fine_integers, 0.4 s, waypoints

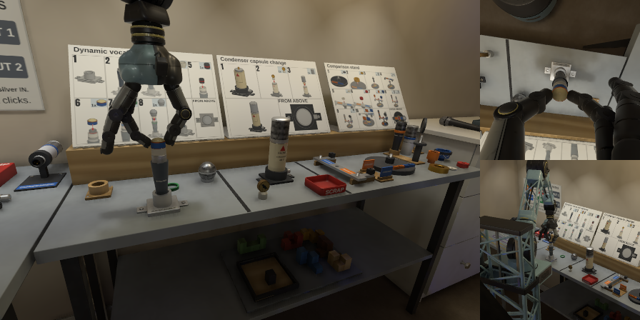R 696 183 170, 0 -1 -100, 24 97 -1, 24, tips 0 -25 176, 30 95 176, 0 22 177, -30 95 176. Camera 208 376 293, 71 -62 -33, -65 -76 3
69631,18321,16951,3831,31176,-131,2398,0,-2509,17550,3034,9485,17647,0,2220,17737,-3034,9453,17648

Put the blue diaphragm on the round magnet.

69615,18268,15964,3836,31185,-127,754,0,91,16450,3034,9585,17547,0,-1580,15837,-3034,9487,17555
